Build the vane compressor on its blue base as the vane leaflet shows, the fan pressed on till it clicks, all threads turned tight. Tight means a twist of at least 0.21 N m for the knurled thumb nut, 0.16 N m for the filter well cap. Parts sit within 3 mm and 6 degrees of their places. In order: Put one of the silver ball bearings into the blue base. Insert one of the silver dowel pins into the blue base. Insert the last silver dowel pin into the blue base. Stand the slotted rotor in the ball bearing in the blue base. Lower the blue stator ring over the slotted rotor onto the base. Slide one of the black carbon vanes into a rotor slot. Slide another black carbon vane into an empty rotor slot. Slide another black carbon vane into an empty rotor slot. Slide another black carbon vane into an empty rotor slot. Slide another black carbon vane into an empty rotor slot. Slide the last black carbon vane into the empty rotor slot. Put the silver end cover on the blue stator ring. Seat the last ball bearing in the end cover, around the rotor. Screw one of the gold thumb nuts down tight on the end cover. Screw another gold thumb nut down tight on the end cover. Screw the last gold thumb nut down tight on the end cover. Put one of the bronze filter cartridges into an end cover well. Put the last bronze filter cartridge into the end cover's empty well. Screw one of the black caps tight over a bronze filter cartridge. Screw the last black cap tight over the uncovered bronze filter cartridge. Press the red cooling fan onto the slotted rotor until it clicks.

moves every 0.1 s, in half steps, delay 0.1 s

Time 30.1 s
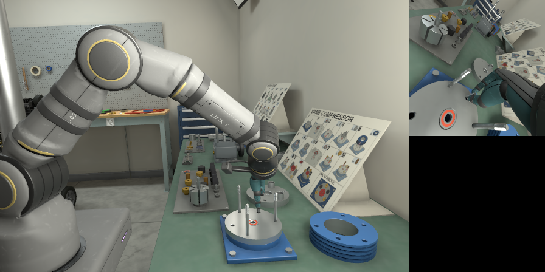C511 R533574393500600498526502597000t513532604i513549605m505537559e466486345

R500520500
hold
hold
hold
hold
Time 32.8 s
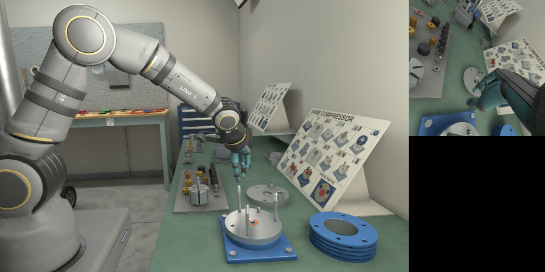C511 R523562413499600498563503578008t513524605i513554605m505537562e451476357

R443496612504566498500e436506596
R445498616503568497500e436520602
R449508609501566496500e440532603
R460538586501554496500e452544600
R473564554500536497500
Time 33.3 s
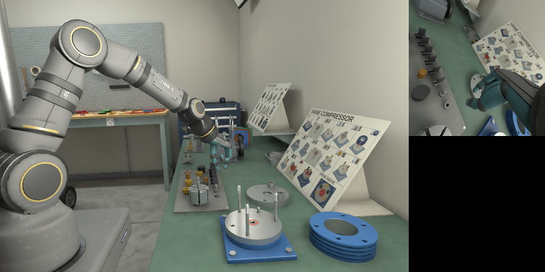C511 R511562436499600500591501541008t513524605i513554605m505537562e438477377

R486580526
R496570507
R500544500
R501520499
hold
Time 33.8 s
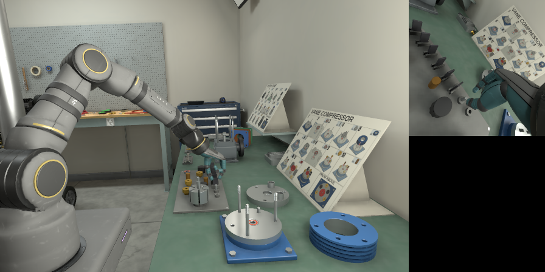C511 R507575444500600500597500526008t513524605i513554605m505537562e434485390

hold
hold
R501512499
R501526499501502499500
R501534499
R501532499
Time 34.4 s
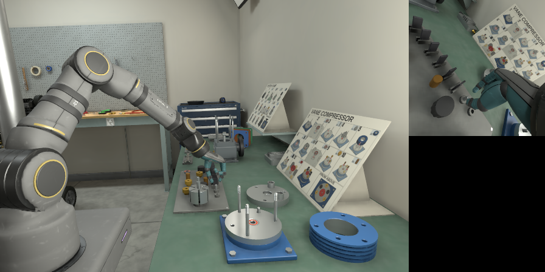C511 R507578444500600500597500526008t513524605i513554605m505537562e434487391

R501522496500500500500
hold
hold
hold
Rt500504500i499499501
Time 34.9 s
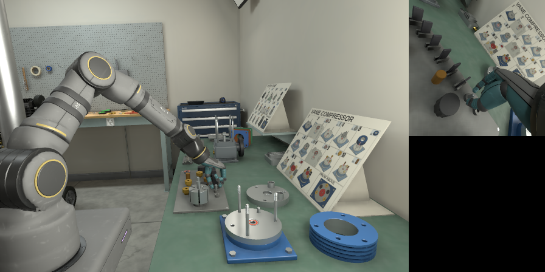C511 R507582444500600500597500525008t513524605i513554605m505537562e434489393

Rt500506500i500497501
Rt500506500i500496500
Rt500506500i501493500
Rt500506500i501493500
Rt500505500
Rt500503499i500496499
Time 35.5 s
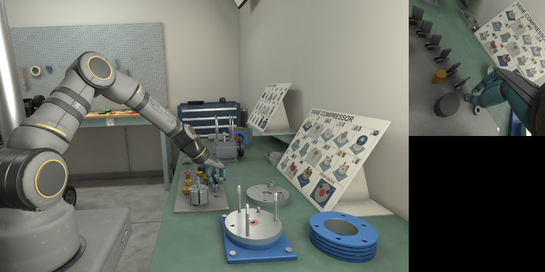C511 R507582444500600500597500525000t513531605i513550606m505537562e434489393

Rt500504498i500495498m500500499
Rm500500498
Ri501496498m500500497
hold
hold
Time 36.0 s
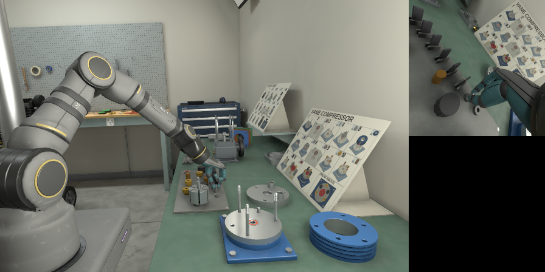C511 R507582444500600500597500525000t512531605i513548606m505537560e434489393

hold
R501476499
R503450497500498500500
R515418487500494500500
R530402474500486500500
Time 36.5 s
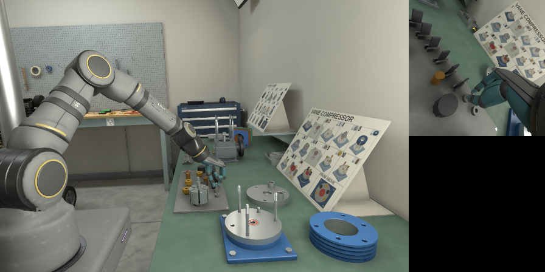C511 R508579444500600500597500526000t512531605i514548606m505537559e434487392

R557406455500476500500
R575422439500468500500
R593448426500462500500
R598466420501458501500
R601482411500454500500
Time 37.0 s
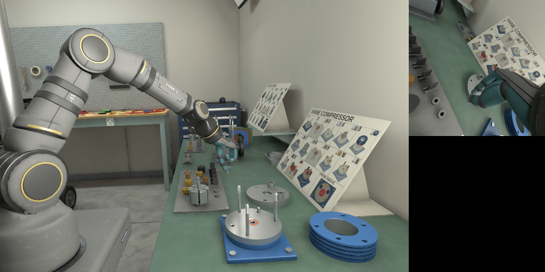C511 R518563435500600500591500541000t512531605i514548606m505537559e442479377

R597490404500452500500
R584496392501452499500
R562496382503452500500t502504499m500500499
R525496375503456500500
R487496374503462500500
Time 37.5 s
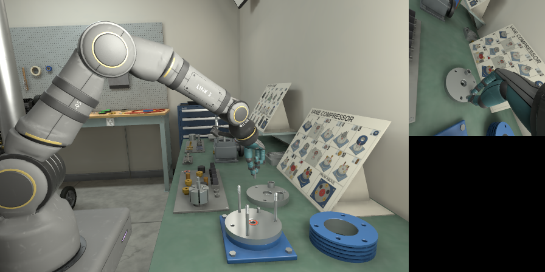C511 R537561415500600499573500569000t512531605i514548606m505537559e459481358

R449498382500470500500
R424500392500476500500
R410502400500482500500
R406510408499484501500
R414530419499488501500
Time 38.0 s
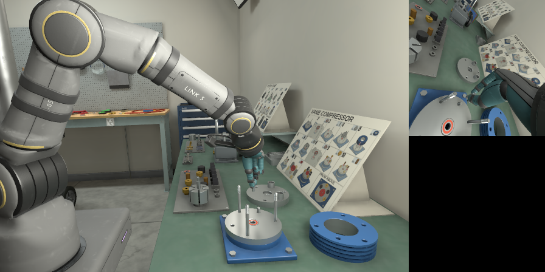C511 R528560392501600501556499583000t513531605i514548605m505537558e452476340

R428552434499490501500
R451568456500494503500
R472568474500496503500
R488548489
hold
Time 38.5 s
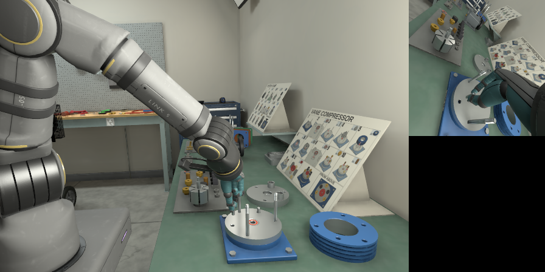C511 R515568380501600501551499586000t513531605i514548605m505537558e446475333

hold
hold
hold
R501504499499500501500
R501510499496500502500
R501516499
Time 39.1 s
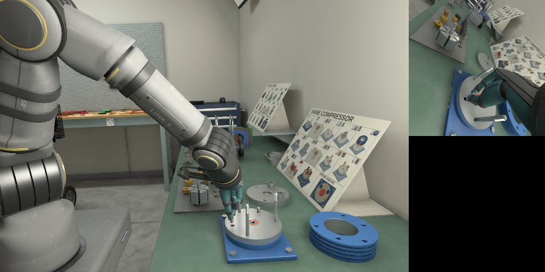C511 R514573379500600500550500587000t513531605i514548605m505537558e448476332

R501518499
R501518499
R501518499
R500514500
hold
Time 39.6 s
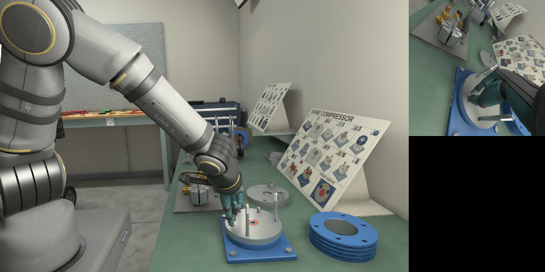C511 R514576379500600499550501587000t513531605i514548605m505537558e450477331

Rt499504499i500497499
hold
hold
R501500499t500502499i500498499
Rt501500500i501500500
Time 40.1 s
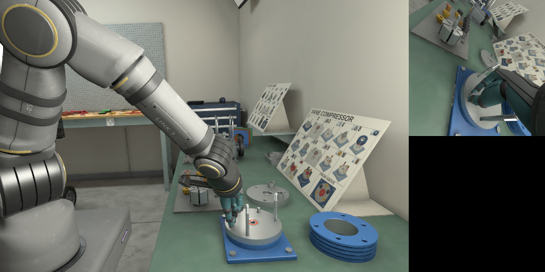C511 R514577379500600499550501587000t512531605i513548606m505537558e451478331

Rt501499500i500501500
Rt501498500i500502500
Rt500497500i499502500
Rt500497500i499503500
Rt500494500i500505500m500500502
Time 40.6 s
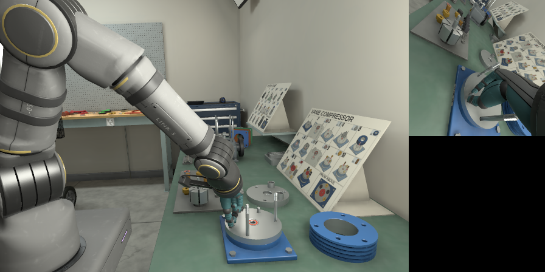C511 R514577379500600499550501587002t513529605i513550605m505537558e451478331

Rt500496500i500504500
Rm500499503
Rm500500502
Rm500500502
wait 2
R500478500
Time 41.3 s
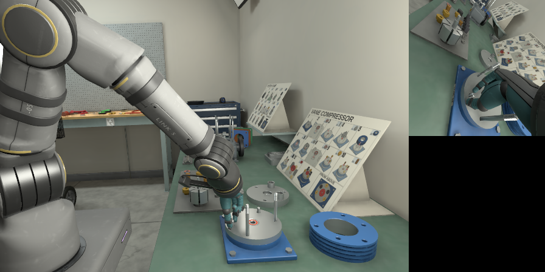C511 R514577379500600499550501587009t513524605i513555606m505537562e451478331

R500456500
R500432500
R501420499
R501422499
R501436499
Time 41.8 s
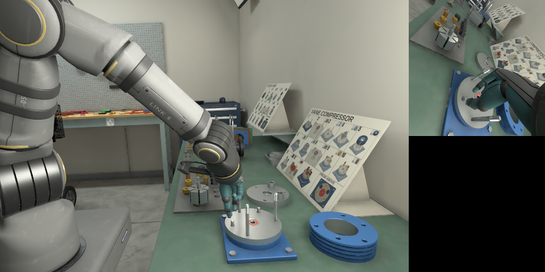C511 R514570379500600499550501586009t513524605i513555606m505537562e445474335

R499460499
hold
hold
hold
hold
